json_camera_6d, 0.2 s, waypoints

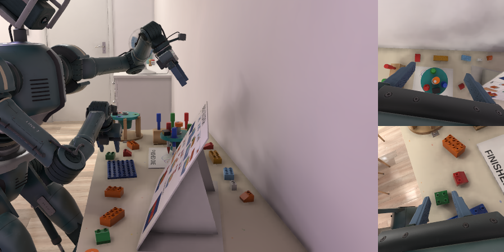R -297 84 1428, 0 65 76, 100 2 -2, 48. L -19 -168 1397, 56 81 17, -4 24 -97, 110. Base. Camera 473, 2 -97 -24
{"right": {"position": [-0.297, 0.084, 1.428], "rotation": [0.025, -0.756, 0.654, 1.000, 0.019, -0.017], "gripper": 0.048}, "left": {"position": [-0.019, -0.168, 1.397], "rotation": [0.827, -0.536, -0.169, -0.044, 0.239, -0.970], "gripper": 0.110}, "base": [0.000, 0.000, 0.000]}

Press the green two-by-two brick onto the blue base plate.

{"right": {"position": [-0.298, 0.104, 1.439], "rotation": [0.030, -0.765, 0.644, 1.000, 0.023, -0.020], "gripper": 0.048}, "left": {"position": [-0.019, -0.167, 1.398], "rotation": [0.827, -0.536, -0.170, -0.044, 0.239, -0.970], "gripper": 0.110}, "base": [0.000, 0.000, 0.000]}
